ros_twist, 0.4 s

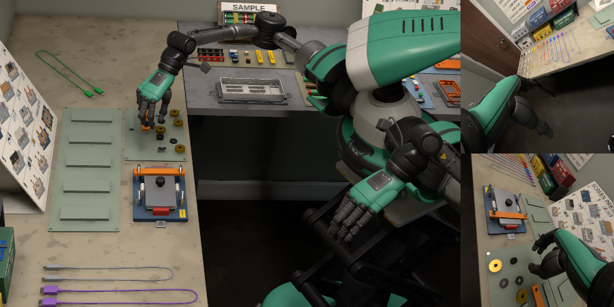R 521 -386 93, 2 0 -100, 91 42 2, 27, tips 15 26 125, 24 68 126, 6 68 125, -10 40 66, -21 39 60. L 399 327 258, 0 -1 -100, -100 1 0, 96, tips 15 12 123, 21 -106 124, 4 -106 125, -13 -107 122, -28 -104 102. Base. Camera 1270 1199 1247, -43 -69 -58, -88 47 10

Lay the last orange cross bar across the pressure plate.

right_twist: {linear: {x: -0.019, y: -0.113, z: -0.001}, angular: {x: 0.00, y: 0.03, z: -0.70}}
right_gripper: {position: 0.027}
right_thumb: {thumb_x: 0.000, thumb_y: 0.000, thumb_z: 0.000}
right_index: {index_x: 0.000, index_y: 0.000, index_z: 0.000}
right_middle: {middle_x: 0.000, middle_y: 0.000, middle_z: 0.000}
right_ring: {ring_x: 0.000, ring_y: 0.000, ring_z: 0.000}
right_little: {little_x: 0.000, little_y: 0.000, little_z: 0.000}
left_twist: {linear: {x: 0.000, y: 0.000, z: 0.000}, angular: {x: 0.00, y: 0.00, z: 0.00}}
left_gripper: {position: 0.096}
left_thumb: {thumb_x: 0.000, thumb_y: 0.000, thumb_z: 0.000}
left_index: {index_x: 0.000, index_y: 0.000, index_z: 0.000}
left_middle: {middle_x: 0.000, middle_y: 0.000, middle_z: 0.000}
left_ring: {ring_x: 0.000, ring_y: 0.000, ring_z: 0.000}
left_little: {little_x: 0.000, little_y: 0.000, little_z: 0.000}
cmd_vel: {linear: {x: 0.000, y: 0.000}, angular: {z: 0.000}}
